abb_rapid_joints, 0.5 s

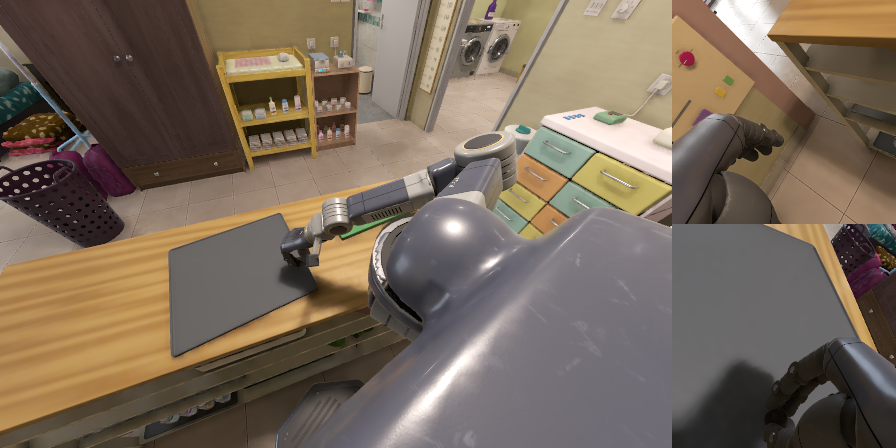R joints 82 90 -120 117 59 -28 24, 403 -264 853, 0 0 -100, 90 44 0, 10, tips 15 33 124, 24 56 126, 6 60 125, -10 41 58, -22 40 53. L joints 107 4 -62 126 12 -92 -10, 331 410 875, 0 0 -100, -87 -50 0, 96, tips 15 12 123, 21 -106 124, 4 -106 125, -13 -107 122, -28 -104 102. Torso joints 561. Base. Head -50 48. Camera 83 -61 1421, 43 -51 -74, -76 -65 0
T_ROB_R: MoveAbsJ [81.9,89.8,-120.2,116.6,59.3,-27.7,23.7], vmax, fine, tool0;
T_ROB_R: g_MoveTo 9.9;
T_ROB_R: Set_thumb [14.9,33.5,124.2];
T_ROB_R: Set_index [24.5,56.5,125.6];
T_ROB_R: Set_middle [6.4,60.3,125.1];
T_ROB_R: Set_ring [-9.9,40.6,57.8];
T_ROB_R: Set_little [-21.6,40.5,52.6];
T_ROB_L: MoveAbsJ [107.5,3.8,-62.0,126.5,11.8,-91.8,-10.2], vmax, fine, tool0;
T_ROB_L: g_MoveTo 96.0;
T_ROB_L: Set_thumb [15.1,12.0,123.1];
T_ROB_L: Set_index [21.1,-105.7,124.2];
T_ROB_L: Set_middle [4.0,-106.2,125.3];
T_ROB_L: Set_ring [-12.5,-106.9,121.5];
T_ROB_L: Set_little [-28.1,-104.4,102.2];
Set_torso [561.1];
Set_base [0.0,0.0,0.0];
Set_head [-49.6,47.8];

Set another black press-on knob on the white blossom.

T_ROB_R: MoveAbsJ [85.1,103.3,-114.6,113.3,79.1,-26.5,20.7], vmax, fine, tool0;
T_ROB_R: g_MoveTo 0.0;
T_ROB_R: Set_thumb [16.9,42.4,122.2];
T_ROB_R: Set_index [23.0,50.7,123.8];
T_ROB_R: Set_middle [6.1,56.4,123.5];
T_ROB_R: Set_ring [-9.8,41.9,56.0];
T_ROB_R: Set_little [-21.6,41.3,51.1];
T_ROB_L: MoveAbsJ [107.3,4.3,-62.0,126.6,12.0,-92.1,-9.6], vmax, fine, tool0;
Set_torso [559.6];
Set_base [0.0,0.1,0.0];
